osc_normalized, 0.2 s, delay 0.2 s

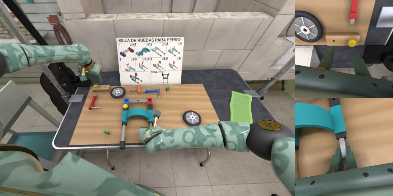R 390 111 29, 52 23 -82, 41 -91 0, 11. L 529 520 111, 21 11 -97, -20 98 6, 44. Base. Head 22 50. Camera 134 29 599, 59 24 -77, 38 -93 0

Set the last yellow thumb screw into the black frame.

[0.000, 0.000, 0.000, 0.000, 0.000, 0.000, 1.00, -0.004, 0.057, 0.006, -0.036, -0.020, 0.190, 0.20, 0.000, 0.000, 0.000, 0.000, 0.000]
